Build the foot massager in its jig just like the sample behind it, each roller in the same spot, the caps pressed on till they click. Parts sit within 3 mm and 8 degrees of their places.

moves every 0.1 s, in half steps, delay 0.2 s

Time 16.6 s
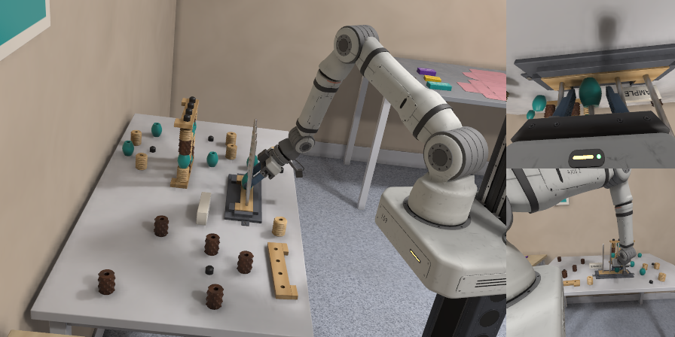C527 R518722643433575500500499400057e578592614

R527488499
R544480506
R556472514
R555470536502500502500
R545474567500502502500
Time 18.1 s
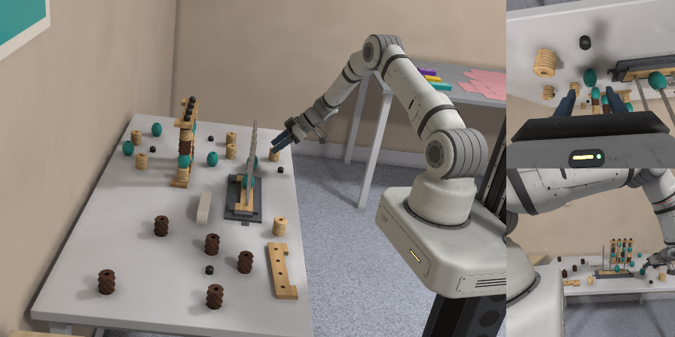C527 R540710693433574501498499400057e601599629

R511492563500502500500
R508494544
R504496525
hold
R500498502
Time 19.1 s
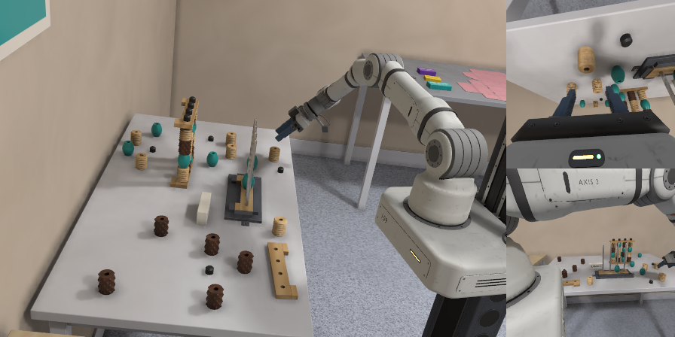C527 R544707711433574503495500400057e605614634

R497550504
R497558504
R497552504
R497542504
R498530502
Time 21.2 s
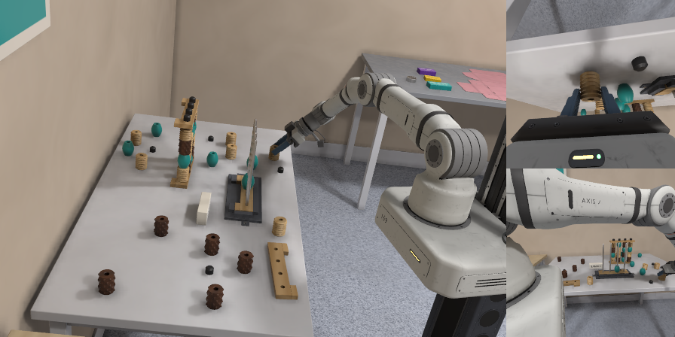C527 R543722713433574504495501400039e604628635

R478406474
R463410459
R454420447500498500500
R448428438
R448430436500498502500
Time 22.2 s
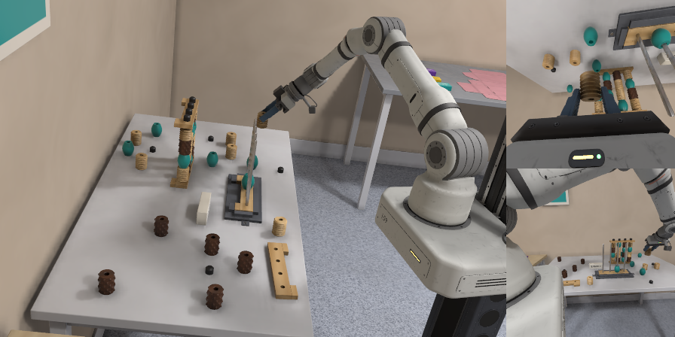C527 R525682691432574503496501400039e596584620

R452440425502498502500
R459442420
R469444413
R479446409
R490452405
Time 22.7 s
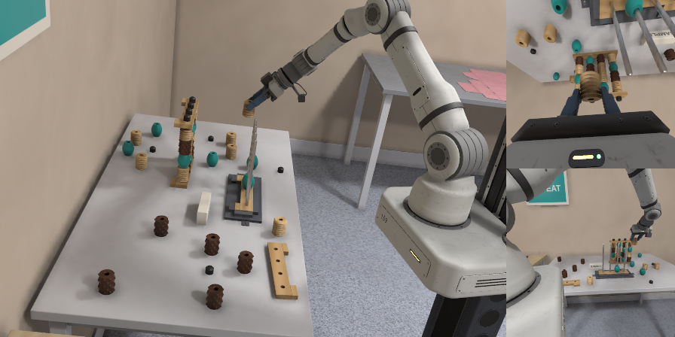C527 R512666672431572504497502400039e591568606

R501460401498498500500
R512468399
R520474398498496498500
R528480397
R530486400498498498500
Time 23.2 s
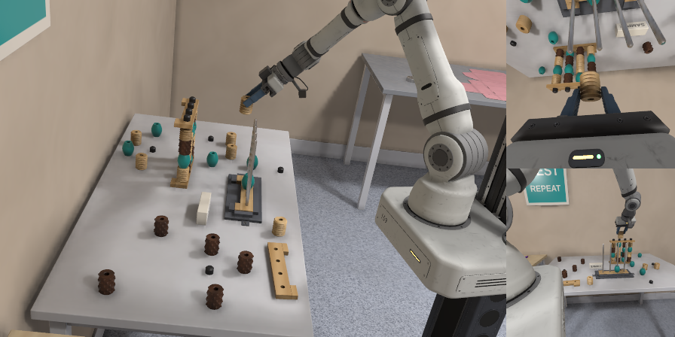C527 R510654646431572503498502400039e594552588

R530494402498498498500
R525508417498498498500
R519528440498498498500
R510538467
R504536487
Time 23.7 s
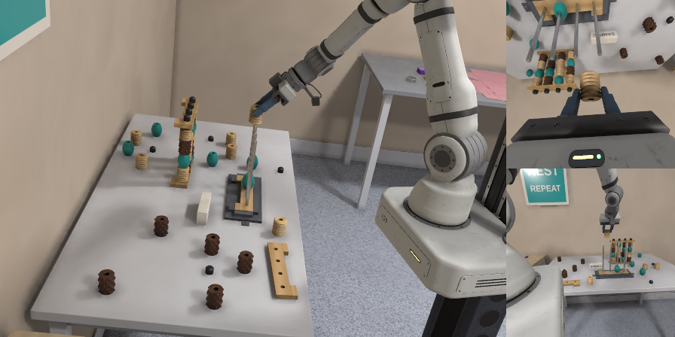C527 R517652621432574501500501400039e601541573

R503524496
R502510500
hold
hold
R498508500
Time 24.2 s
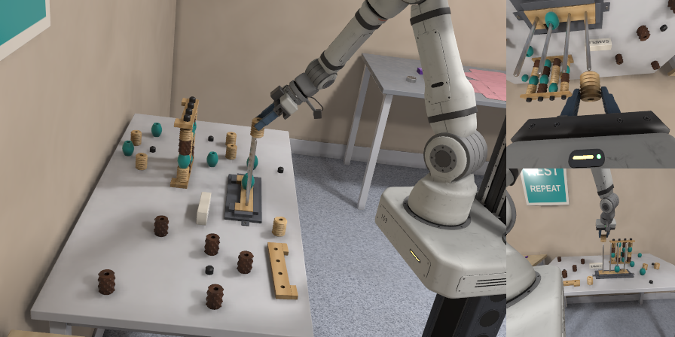C527 R519659616433574500500501400039e598543574

R498518500500500498500
R498524500
R498528500
R500544500
R500564500
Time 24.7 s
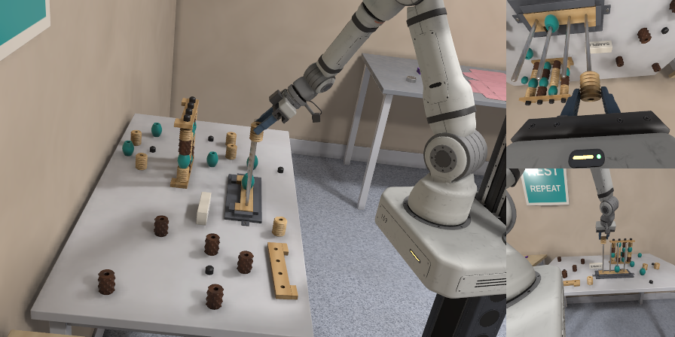C527 R518663616434575500500501400039e597544576

R500586502
R500602500
R502612500
R500612500
R500610500
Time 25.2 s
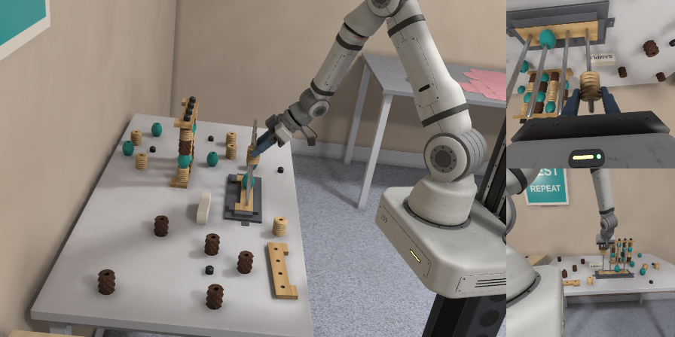C527 R518684616433575500500500400039e587554586

R500606500
R502594500
R502576500
R500554500
R500536500
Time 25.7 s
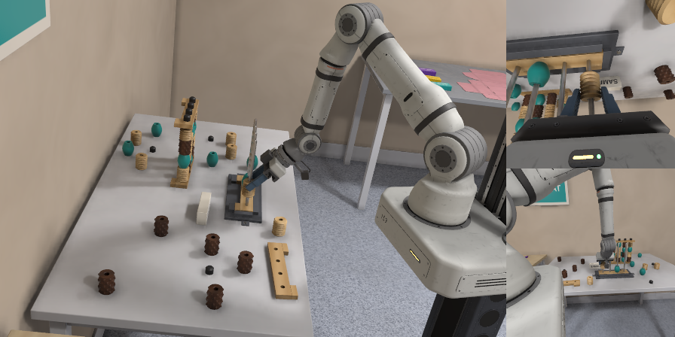C527 R518711616433575500500500400039e574575599

R500518500
hold
hold
R500500498500500500518
hold
hold
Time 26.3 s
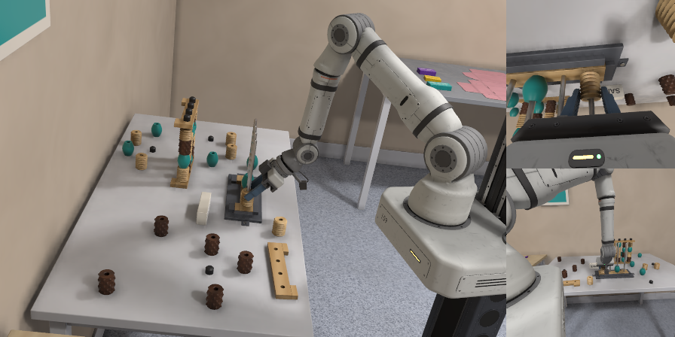C527 R518718616433575500500501400039e570583602

hold
R504498501
R516492501
R533484500
R550474495
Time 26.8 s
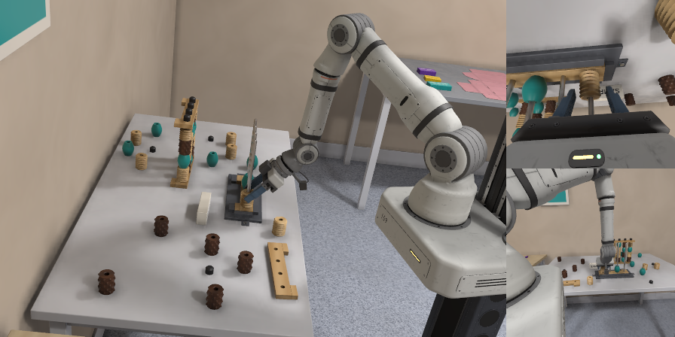C527 R518718616433575500500501400057e571583602

R556470481
R540474456498500500500
R516480430
R492486407
R482490397
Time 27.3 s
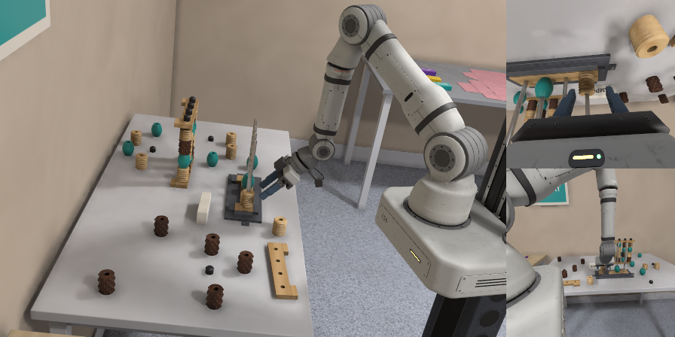C527 R529712612433574500500500400057e576576602

R474492394
R472494394
R470496393
R468496393498500500500
R468496393
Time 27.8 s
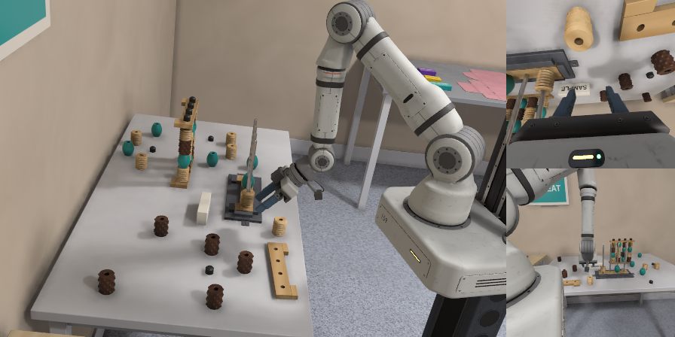C527 R525709588433575500500500400057e564572585

R468496395500500500500
R470498395
R470498393
R470496393
R470496395
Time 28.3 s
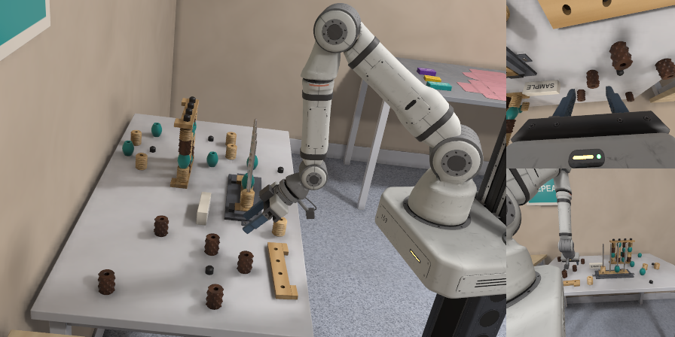C527 R516708557434575500500500400057e553571558

R472496396
R474498394500500500500
R472498396
R475498400502500502500
R479498413
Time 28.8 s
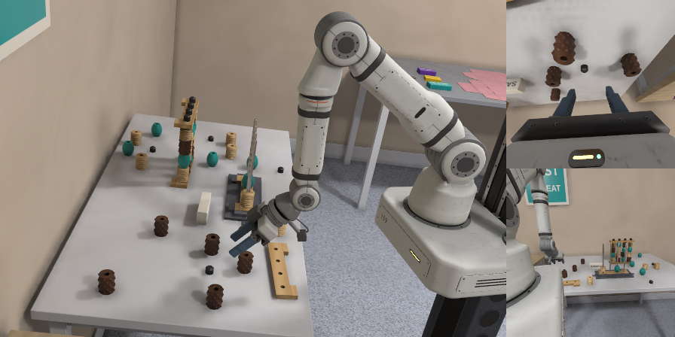C527 R509708532434575500500499400057e552571530

R483498426
R487498447498500500500
R490498464
R495498483
hold
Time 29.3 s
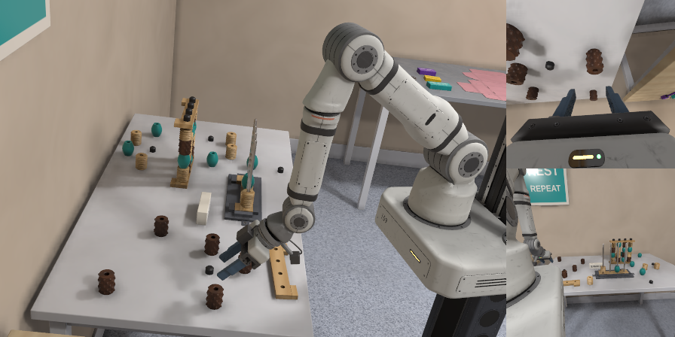C527 R503707508433574501499500400057e555572512

hold
hold
R500500500
R500502500
R498512500
R498526500
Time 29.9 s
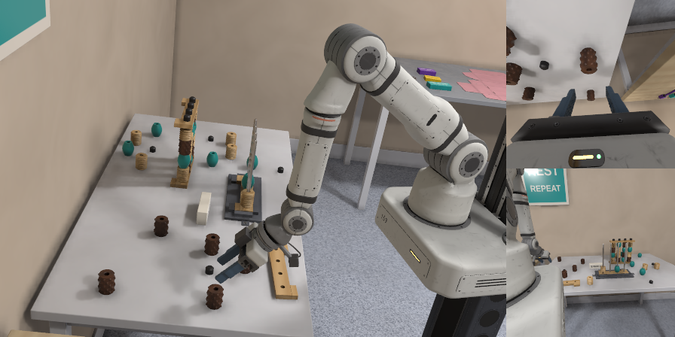C527 R502707506433574500499500400057e556572511

R496544501
R494554501
R494556501
R494548499500500502500
R496538499
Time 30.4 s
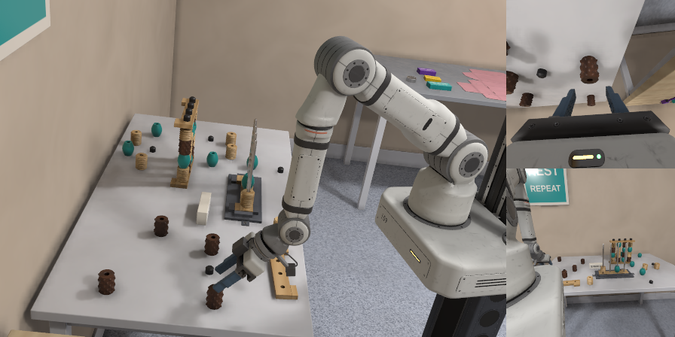C527 R501716506433574500499500400057e551580509

R498526500
R500512502
hold
hold
hold
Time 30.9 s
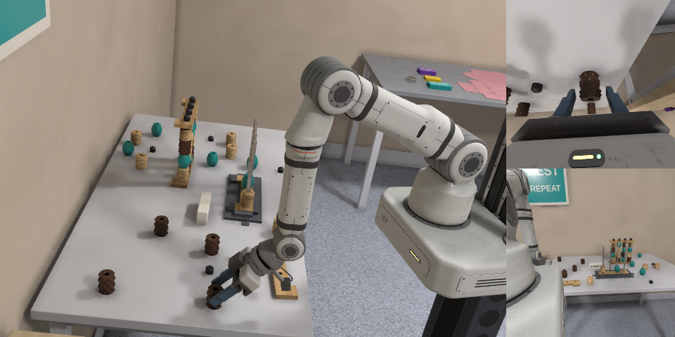C527 R500725506432574500499500400057e547589508

R500500500500500500460
R500500500500500500460
R500500500500500500460
R500500500500500500460
R502500500500500500464
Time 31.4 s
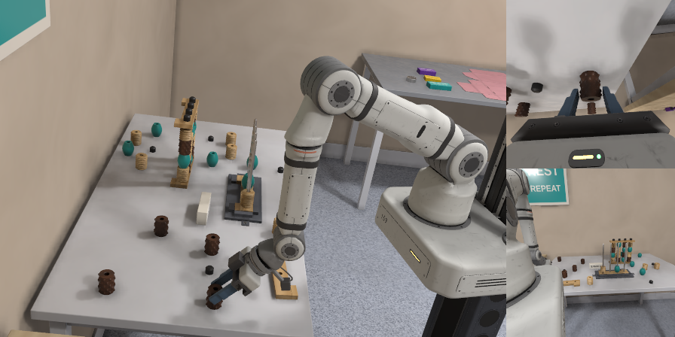C527 R500725506432574500499499400040e547589508

hold
R500496500
R500482500
R500460500
R502432502
R503412507
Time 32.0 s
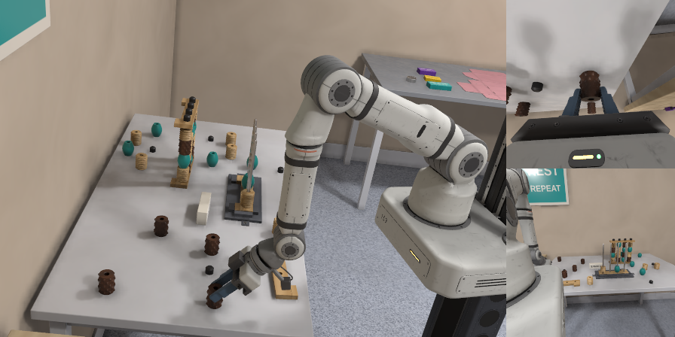C527 R500723506432574500499499400035e547587508

R501404527
R501410551
R501424575498500500500
R500438589498498500500
R501448598498498500500
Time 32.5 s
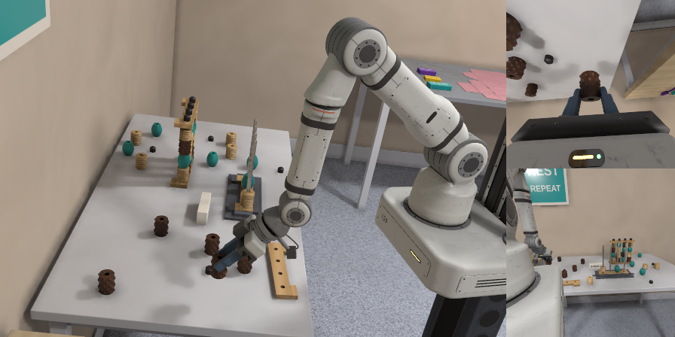C527 R501702511432574500499500400035e557567516

R502452602
R502456602498500500500
R502456602
R502458602498500502500
R504458604
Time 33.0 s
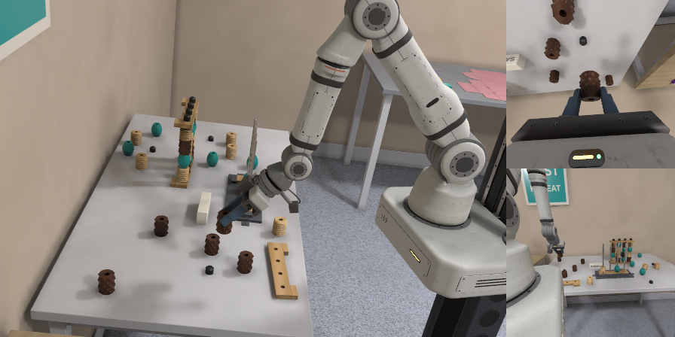C527 R501688537433574498501498400035e566555538

R504460604
R504462604
R506464605502500502500
R508464605
R508462605
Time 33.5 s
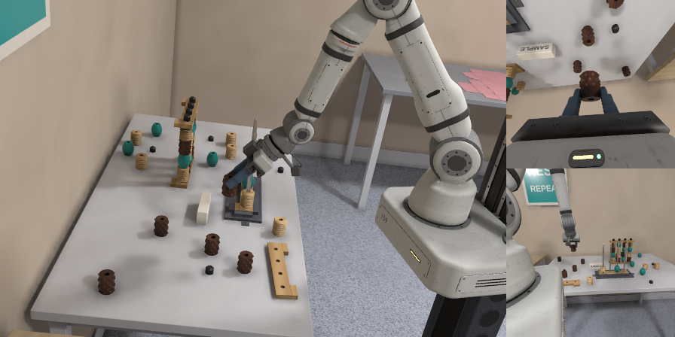C527 R502677564432573497501496400035e577548556

R510462603502500500500
R510462603504502503500
R512462604
R512462604
R514462604504500501500
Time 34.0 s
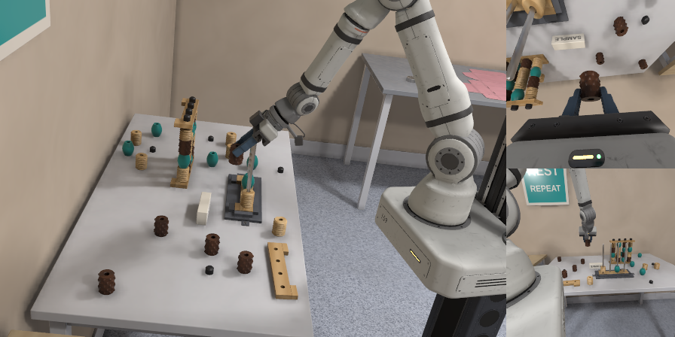C527 R505668592431572498501498400035e587546567

R516464604
R518464605
R522466603
R524466604502500498500
R524468604
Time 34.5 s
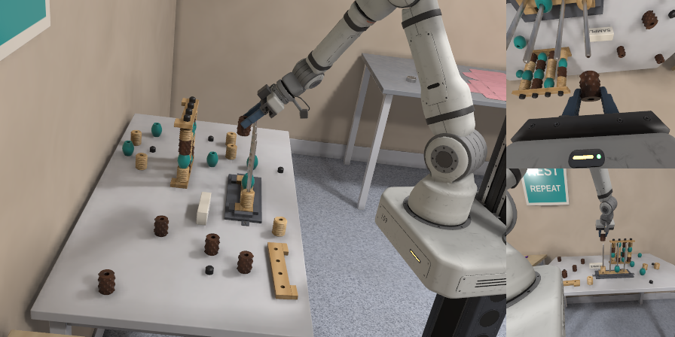C527 R509659617431572500500500400035e594546577

R525470602501500496500
R523480598
R523494589501500496500
R517520566
R509540540
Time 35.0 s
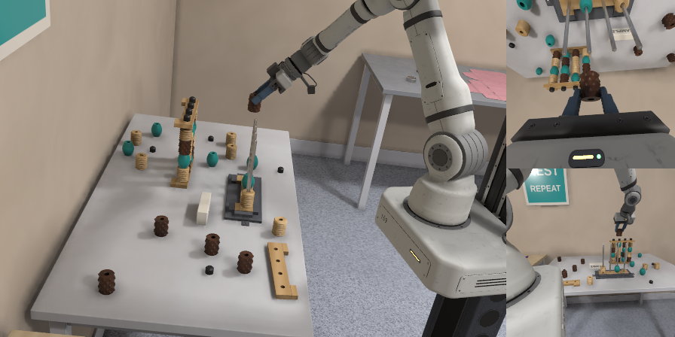C527 R516650647432574500500500400035e598549587

R503544519
R501532506
R500516500
R500506498
hold
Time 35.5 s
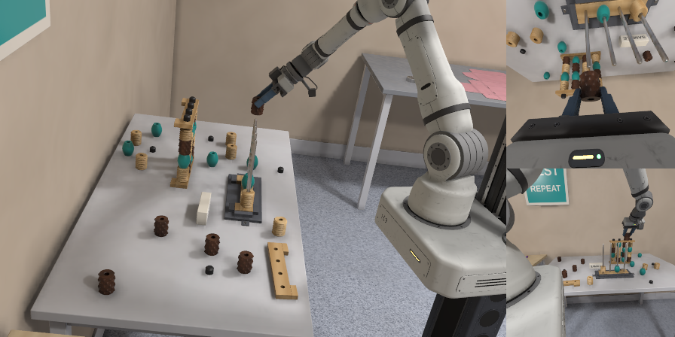C527 R519658657433574500501501400035e596556596

hold
R500508500498500500500
R500516500
R500522500
R500524500
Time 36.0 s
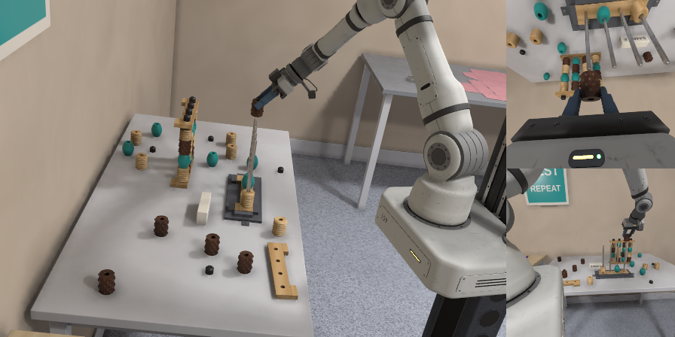C527 R519659657433574500500500400035e596556596

R500538500
R500556500
R500578500
R500592500
R500602500
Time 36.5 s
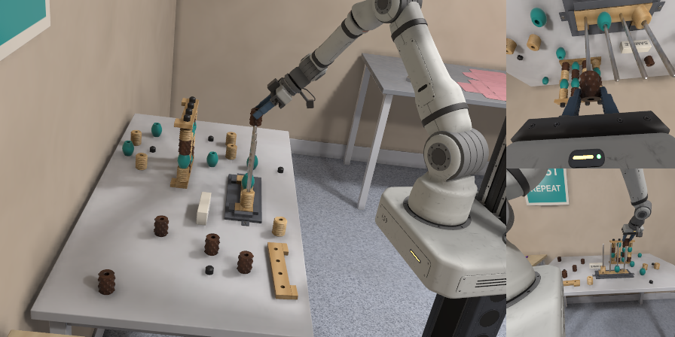C527 R518669657433574500500500400035e594561600

R500604500
R500600500
R500594500
R500582500
R500568500
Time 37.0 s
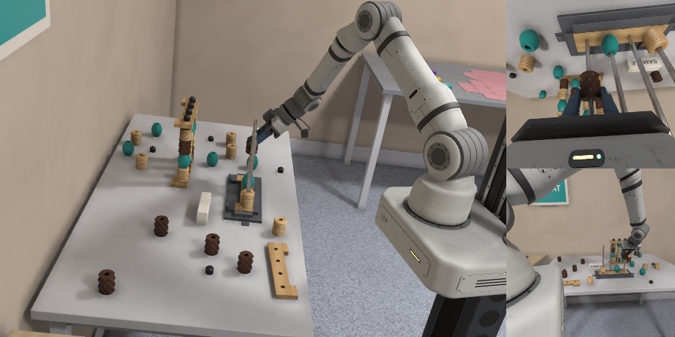C527 R518695657433574499501500400035e587576611

R500548500
R500532500
R500516500
hold
hold
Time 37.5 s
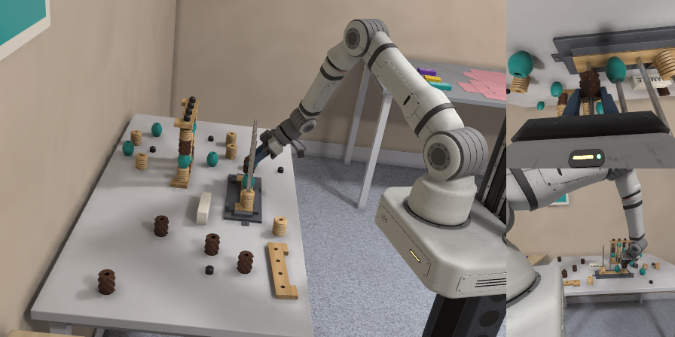C527 R518711657433574499501500400035e583588616

hold
R500500500500500500522
hold
hold
hold
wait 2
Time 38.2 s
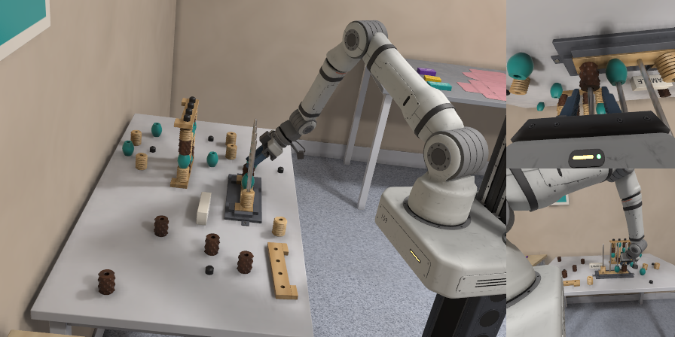C527 R518712657433574500500500400046e583589616

R510494500
R525488498
R543480495
R557474488498500500500
R555474463498498500500
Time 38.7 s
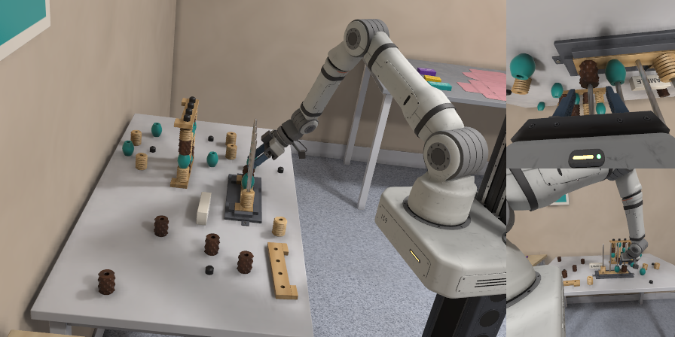C527 R520711657433574500501500400057e585587616

R540478432498494498500
R525486405496492497500
R513494391496492497500
R506498387496492497500
R500496386495492495500
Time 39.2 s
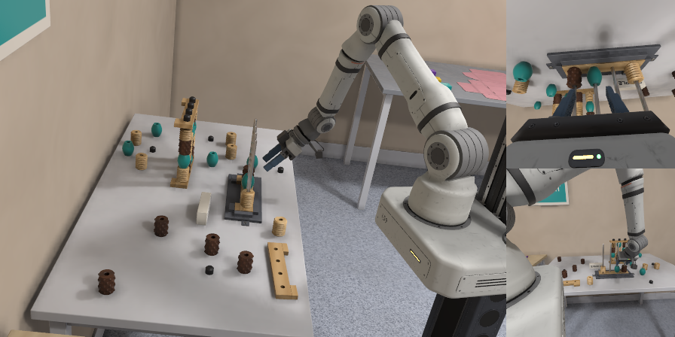C527 R532705644434575496504498400057e590576612

R493496387495490495500
R485498388496490497500
R474500392496490497500
R461500398496490497500
R443500407498490500500
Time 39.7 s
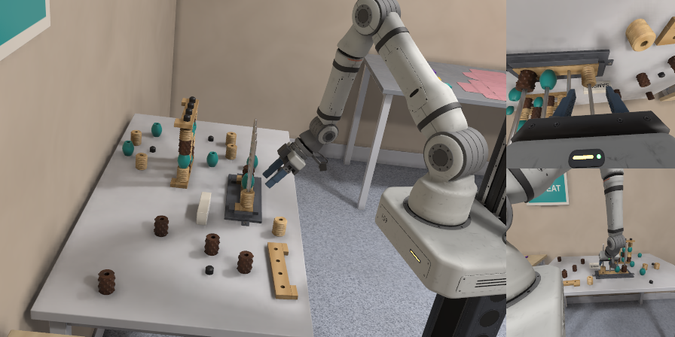C527 R531704614437577489511495401057e583569602

R427502420500490500500
R412504434500492502500
R404502447502492502500
R398502456502492502500
R395502463502492502500
